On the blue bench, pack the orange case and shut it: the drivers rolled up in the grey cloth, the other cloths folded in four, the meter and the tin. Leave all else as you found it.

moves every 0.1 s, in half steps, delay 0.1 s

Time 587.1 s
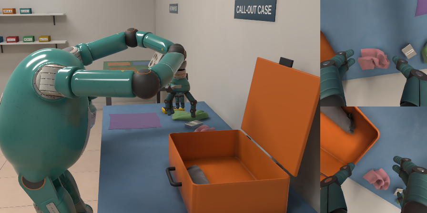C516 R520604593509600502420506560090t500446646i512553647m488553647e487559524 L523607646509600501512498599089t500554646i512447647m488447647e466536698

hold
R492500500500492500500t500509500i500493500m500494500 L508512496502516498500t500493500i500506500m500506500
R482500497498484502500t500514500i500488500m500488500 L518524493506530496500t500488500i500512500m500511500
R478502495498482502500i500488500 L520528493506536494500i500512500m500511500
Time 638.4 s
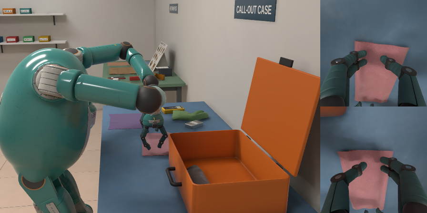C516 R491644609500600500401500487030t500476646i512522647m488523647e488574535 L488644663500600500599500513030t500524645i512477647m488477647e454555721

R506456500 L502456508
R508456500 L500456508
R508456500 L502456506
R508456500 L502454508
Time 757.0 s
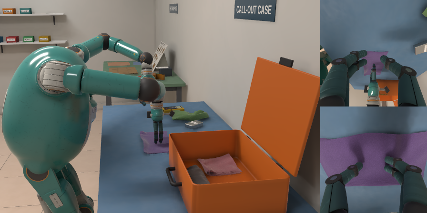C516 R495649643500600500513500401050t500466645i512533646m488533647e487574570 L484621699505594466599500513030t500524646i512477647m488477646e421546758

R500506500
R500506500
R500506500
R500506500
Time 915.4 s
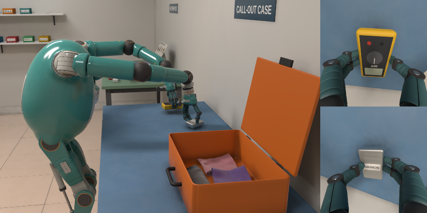C516 R542646697517599502435510576041t500470645i512529646m488528646e478571646 L519641765517599502477502597064t500543645i512462647m488462647e452560806

R498510502
R500506500
hold
hold
Rt500518495i500488498m500489498
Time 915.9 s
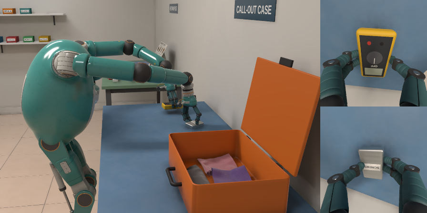C516 R542647697517599502435510576041t500470645i512529646m488528646e478572647 L519641765517599502477502597064t500543645i512462647m488462647e452560806

Rt500508498i500495499m500495499 L500498500
Rt500499500i500501500m500501500
Rt500498500i500501500m500501500
Rt500496500i500503500m500503500
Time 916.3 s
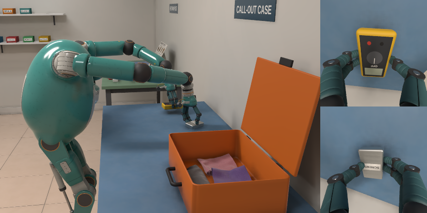C516 R542647697517599502435510576043t500470645i512530646m488529647e478572647 L519641765517599502477502597064t500543645i512462647m488462647e452560806

Rt500495500i500504500m500504500
Rt500489501i500509500m500510500
Rt500483500i500512500m500513500
Rt500483500
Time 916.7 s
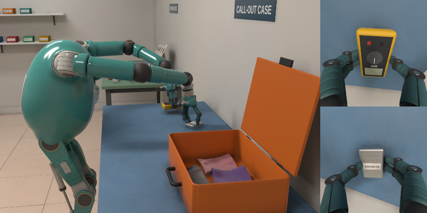C516 R542648697517599502435510576056t500463645i512536646m488536647e478572647 L519641765517599502477502597064t500543645i512462647m488462647e452560806

Rt500492500m500506500
Rt500500501
Rt500504500
Rt500503500
hold
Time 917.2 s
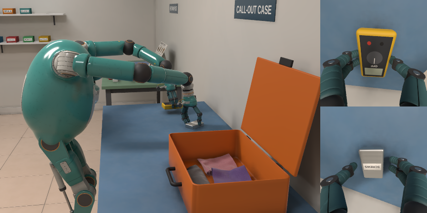C516 R542648697517599502435510576073t500454645i512543646m488543647e478572647 L519641765517599502477502597064t500543645i512462647m488462647e452560806

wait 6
R500504498504500504500
R500506498510498507500
R502508496510498509500
R502508496510498509500
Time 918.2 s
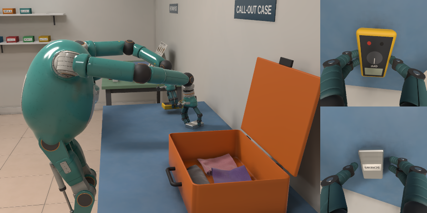C516 R542648697514599505435505576072t500454645i512543646m488543647e478573647 L519641765517599502477502597064t500543645i512462647m488462647e452560806

hold
hold
hold
hold
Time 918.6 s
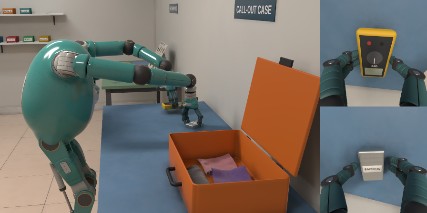C516 R542649696510599510434500575072t500454645i512543646m488544647e478574647 L519641765517599502477502597064t500543645i512462647m488462647e452560806

Rt500504500i500496500m500496500
Rt500505500i500495500m500495500
Rt500505500i500495500
Rt500505500i500495500m500495500
Rt500505500i500495500m500495500
Rt500505500i500495500m500495500
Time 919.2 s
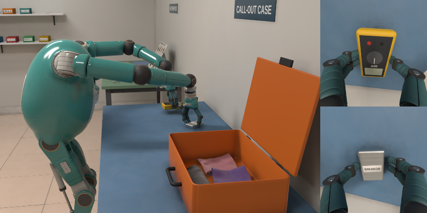C516 R542649696510599510434500575062t500460645i512538646m488539647e478574647 L519641765517599502477502597064t500543645i512462647m488462647e452560806

Rt500505500i500495500m500495500
Rt500505500i500495500m500495500
Rt500499500i500500501m500495500
Rt500505499i500496499m500496499
Rt500512497i500492498m500492498
Rt500518496i500488497m500489497
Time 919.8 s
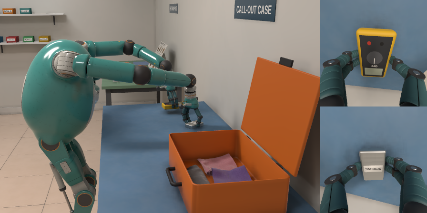C516 R542649696510599510434500575052t500464645i512533646m488533647e478574647 L519641765517599502477502597064t500543645i512462647m488462647e452560806

Ri500489498m500489498
Ri500488498m500488498
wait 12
R500490500
R500478500
R500472500
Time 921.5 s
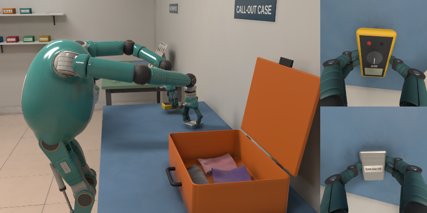C516 R542648696510599510434500575051t500465645i512533646m488533646e478574647 L519641765517599502477502597064t500543645i512462647m488462647e452560806

R500474498
R500476500500502500500
R500476502
hold
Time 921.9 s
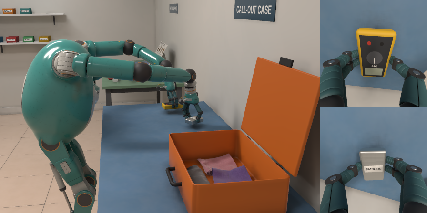C516 R542643696511599509435500576051t500465645i512533646m488533646e478571645 L519641765517599502477502597064t500543645i512462647m488462647e452560806

R500496498
R500500498
hold
R498496500 L500496498
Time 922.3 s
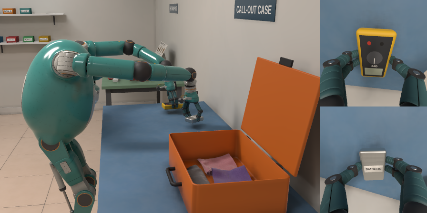C516 R543641696511599509435500576051t500465645i512533646m488533646e478570645 L519641765517599502477502597064t500543645i512462647m488462647e452560806

R494476494500506500500 L500476492500502498500
R489456485500514500500 L501454484500504498500
R487446483500518500500 L501446482502506500500e502464492
R485448483500516500500 L499448480502506502500
